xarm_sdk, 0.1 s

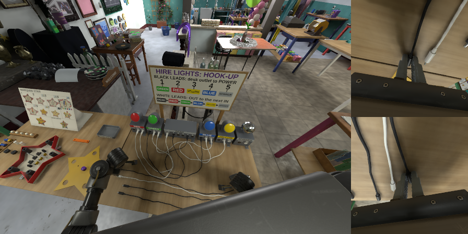R 183 -384 15, 2 -34 -94, 100 5 0, 10. L 432 276 15, 11 32 -94, -94 33 0, 10. Base. Camera 127 -17 769, 65 -14 -75, -21 -98 0
right.set_servo_cartesian([183.1, -384.3, 14.7, 180.0, 19.9, 92.7])
right.set_gripper_position(79)
left.set_servo_cartesian([432.5, 276.4, 15.3, -180.0, 20.1, -109.1])
left.set_gripper_position(79)
base.move(0.0, 0.0, 0.0)

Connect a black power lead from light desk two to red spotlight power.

right.set_servo_cartesian([183.3, -383.3, 22.6, 179.6, 20.6, 92.5])
right.set_gripper_position(1)
left.set_servo_cartesian([432.3, 275.4, 25.2, -180.0, 20.0, -109.1])
left.set_gripper_position(2)
base.move(0.1, 0.0, 0.0)
